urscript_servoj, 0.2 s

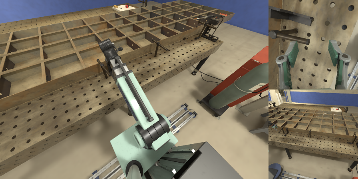R joints 2 114 32 32 -12 -91 -107, 613 -65 337, 37 -22 -90, -92 -25 -31, 60. Torso joints 663. Base. Camera 16 130 823, 49 -32 -81, -55 -84 0
servoj([0.0291, 1.9822, 0.032, 0.032, -0.2147, -1.5888, -1.8649])
rq_move(96)
set_torso([0.663])
set_base([0.000, 0.000, 0.0000])

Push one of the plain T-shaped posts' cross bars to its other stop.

servoj([0.0384, 1.9662, 0.030, 0.030, -0.1598, -1.5424, -1.6492])
